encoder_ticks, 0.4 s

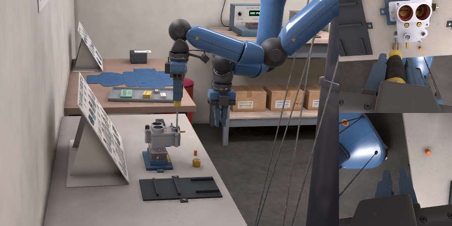R joints -25 -2 105 0 -103 -45, 387 -71 133, 0 -1 -100, 94 -33 0, 14. L joints -28 38 71 0 -108 -5, 578 -49 261, 0 0 -100, -55 -84 0, 31. Torso joints 840. Base. Camera 1401 1511 746, -43 -85 -30, -89 45 2
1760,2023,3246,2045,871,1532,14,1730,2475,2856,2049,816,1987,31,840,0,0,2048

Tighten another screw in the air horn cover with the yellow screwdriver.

1760,2023,3246,2045,871,1531,14,1731,2476,2851,2051,818,1400,0,840,0,0,2048
